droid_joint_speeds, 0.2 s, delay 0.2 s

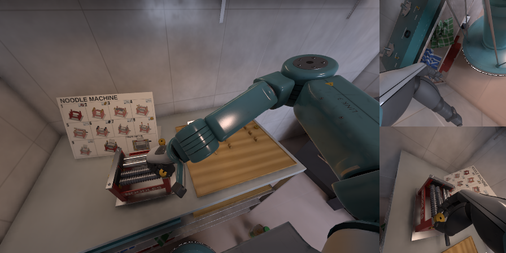R joints 106 28 -106 133 52 -60 71, 362 -2 971, 0 -1 -100, 68 74 -1, 19, tips 14 30 124, 24 64 125, 6 64 125. L joints -55 20 0 110 0 -35 1, 25 336 610, -38 27 -89, -88 21 43, 96, tips 15 12 123, 21 -106 124, 4 -106 125. Torso joints 299. Base. Head -17 43. Camera 150 -25 1359, 69 -22 -69, -30 -95 0

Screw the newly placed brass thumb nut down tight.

[-0.17, -0.62, 0.20, -0.26, 0.29, -1.23, 1.46, 0.99, 0.006, -0.001, -0.003, 0.000, 0.000, 0.000, 0.000, 0.000, 0.000, 0.00, 0.00, 0.00, 0.00, 0.00, 0.00, 0.00, 0.00, 0.000, 0.000, 0.000, 0.000, 0.000, 0.000, 0.000, 0.000, 0.000, 0.000, 0.000, 0.000, 0.00, 0.00, 0.00]
